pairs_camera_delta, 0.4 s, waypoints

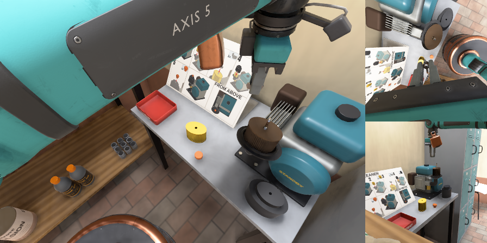R 155 -78 387, 9 60 80, -22 79 -57, 14. Camera 1363, -8 -59 -80

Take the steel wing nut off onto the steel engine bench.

position x=-80 y=-35 z=+132 rotation rx=+2.9 ry=+17.2 rz=+23.4 grip=-8
